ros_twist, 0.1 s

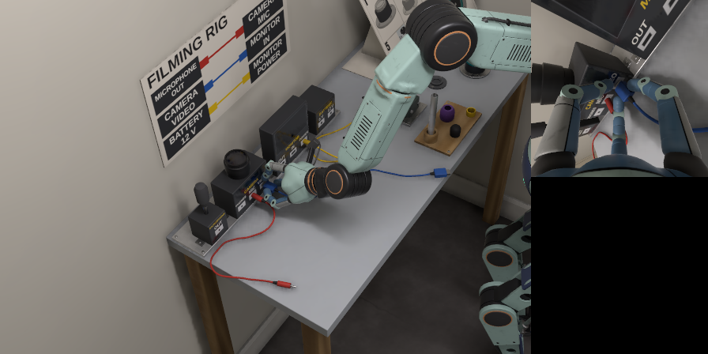R 625 188 47, 77 -33 -55, -51 20 -84, 23, tips 0 -19 146, 18 11 146, -16 8 145. Base. Camera 233 1287 1309, 24 -64 -73, -96 -25 -9

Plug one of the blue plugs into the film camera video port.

twist: {linear: {x: -0.017, y: 0.017, z: -0.005}, angular: {x: 0.00, y: 0.00, z: 0.00}}
gripper: {position: 0.032}
thumb: {thumb_x: 0.000, thumb_y: -0.017, thumb_z: -0.001}
index: {index_x: 0.000, index_y: 0.000, index_z: 0.000}
middle: {middle_x: -0.007, middle_y: 0.012, middle_z: 0.004}
cmd_vel: {linear: {x: 0.000, y: 0.000}, angular: {z: 0.00}}
